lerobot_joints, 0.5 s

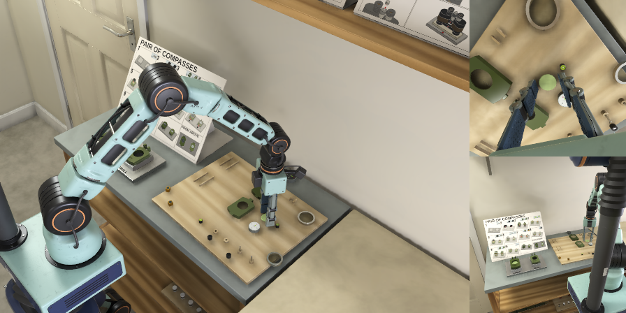R joints 20 40 -2 93 2 47 8, 529 -195 39, 0 0 -100, -50 -87 0, 44. Torso joints 352. Base. Camera -271 -859 1147, 53 54 -65, 72 -69 2
{"j1.pos": 19.9, "j2.pos": 39.8, "j3.pos": -2.0, "j4.pos": 93.1, "j5.pos": 1.7, "j6.pos": 47.2, "j7.pos": 7.5, "grip.pos": 32, "t1.pos": 352.4, "forward.pos": 0.0, "left.pos": 0.0, "turn_left.pos": 0.0}

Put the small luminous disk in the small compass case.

{"j1.pos": 19.9, "j2.pos": 39.8, "j3.pos": -2.0, "j4.pos": 93.0, "j5.pos": 1.7, "j6.pos": 47.3, "j7.pos": 7.5, "grip.pos": 20, "t1.pos": 352.4, "forward.pos": -0.1, "left.pos": -0.1, "turn_left.pos": 0.0}
